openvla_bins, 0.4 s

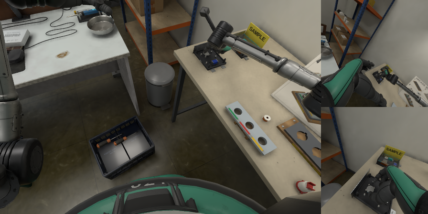R 223 -263 710, -23 14 96, 84 -48 27, 18, tips 15 24 124, 14 71 125, 7 43 71, -10 40 63, -22 39 57. L -110 -252 361, 93 25 28, -5 83 -56, 96, tips 15 12 123, 21 -106 124, 4 -106 125, -13 -107 122, -28 -104 102. Base. Camera 522, 1 -51 -86

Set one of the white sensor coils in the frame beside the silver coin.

133 130 111 128 128 128 44 128 128 128 128 128 128 128 128 129 128 128 129 129 128 129 128 128 128 128 128 128 255 128 128 128 128 128 128 128 128 128 128 128 128 128 128 128 128 128 128
